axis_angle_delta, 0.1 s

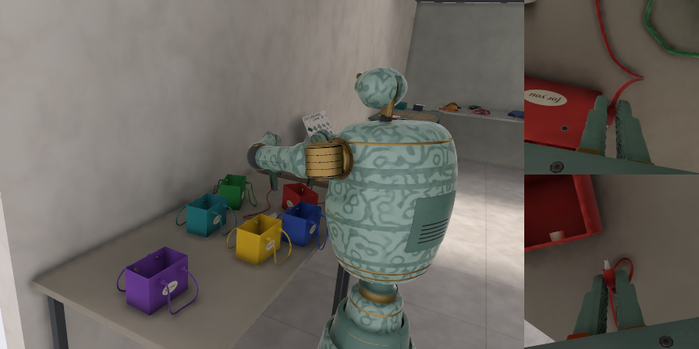R 564 -138 99, 2 16 -99, 99 -13 0, 11. L 592 40 97, -2 -14 -99, 99 -13 0, 11. Base. Camera -738 973 688, 80 -52 -31, -53 -85 6

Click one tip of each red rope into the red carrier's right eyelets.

right position: 0.0 0.0 0.0; gripper: 0.0
left position: 0.0 0.0 0.0; gripper: 0.0
